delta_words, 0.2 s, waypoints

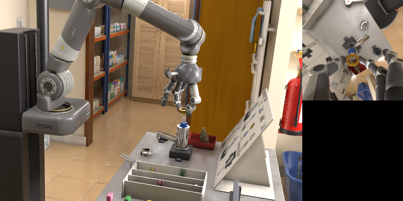R 149 411 1398, -1 100 0, -53 -1 85, 35, tips 0 -30 175, 30 95 176, 0 28 178, -30 94 176. Camera 604, 2 27 96, 100 -6 0

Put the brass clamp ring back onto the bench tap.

R right 2 down 14 ccw 1 tipright 1 close 15t500517494i500500500m500472489r500500500
